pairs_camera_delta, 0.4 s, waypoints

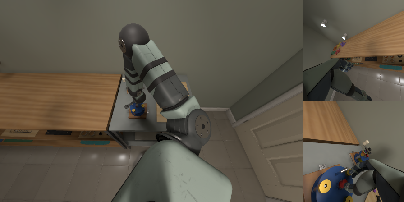R -114 10 744, 0 57 82, -37 -76 53, 23, tips 12 22 104, 20 57 106, 6 57 105, -8 34 55. L -533 202 239, 0 57 82, 81 48 -33, 81, tips 13 10 103, 18 -89 104, 3 -89 105, -11 -90 102. Base. Head -54 55. Camera 734, 0 -57 -82

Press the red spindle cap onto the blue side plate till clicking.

R: position x=-2 y=-5 z=+4 rotation rx=-0.3 ry=+0.3 rz=+0.4 grip=+1 thumb thumb_x=+0 thumb_y=+0 thumb_z=+0 index index_x=+0 index_y=+0 index_z=+0 middle middle_x=+0 middle_y=+0 middle_z=+0 ring ring_x=+0 ring_y=+0 ring_z=+0 | L: position x=+0 y=-1 z=+0 | base forward=+0 left=+0 turn_left=+0.1
